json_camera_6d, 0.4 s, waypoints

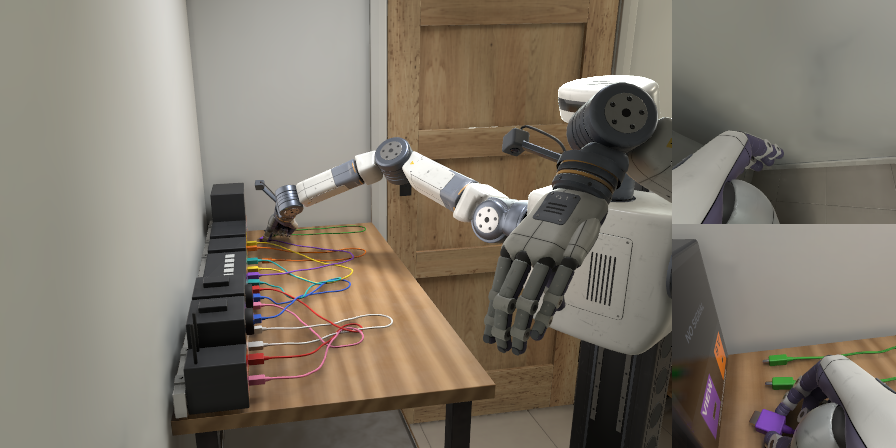R -209 41 1738, -52 74 42, 33 -28 90, 7, tips 16 30 124, 16 60 125, 7 44 70, -10 40 62, -21 39 56. L 206 99 601, 2 96 29, 77 -20 61, 96, tips 15 12 123, 21 -106 124, 4 -106 125, -13 -107 122, -28 -104 102. Base. Camera 551, -2 -96 -29
{"right": {"position": [-0.209, 0.041, 1.738], "rotation": [-0.789, -0.608, 0.093, 0.326, -0.285, 0.901], "gripper": 0.007, "thumb": [0.016, 0.030, 0.124], "index": [0.016, 0.060, 0.125], "middle": [0.007, 0.044, 0.070], "ring": [-0.010, 0.040, 0.062], "little": [-0.021, 0.039, 0.056]}, "left": {"position": [0.206, 0.099, 0.601], "rotation": [-0.640, -0.208, 0.740, 0.768, -0.204, 0.607], "gripper": 0.096, "thumb": [0.015, 0.012, 0.123], "index": [0.021, -0.106, 0.124], "middle": [0.004, -0.106, 0.125], "ring": [-0.013, -0.107, 0.122], "little": [-0.028, -0.104, 0.102]}, "base": [0.000, 0.000, 0.000]}

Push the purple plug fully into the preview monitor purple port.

{"right": {"position": [-0.210, 0.021, 1.733], "rotation": [-0.821, -0.570, -0.029, 0.170, -0.292, 0.941], "gripper": 0.000, "thumb": [0.017, 0.042, 0.121], "index": [0.018, 0.048, 0.121], "middle": [0.007, 0.044, 0.066], "ring": [-0.009, 0.040, 0.058], "little": [-0.021, 0.040, 0.053]}, "left": {"position": [0.206, 0.098, 0.600], "rotation": [-0.640, -0.208, 0.740, 0.768, -0.204, 0.607], "gripper": 0.096, "thumb": [0.015, 0.012, 0.123], "index": [0.021, -0.106, 0.124], "middle": [0.004, -0.106, 0.125], "ring": [-0.013, -0.107, 0.122], "little": [-0.028, -0.104, 0.102]}, "base": [0.000, 0.000, 0.001]}
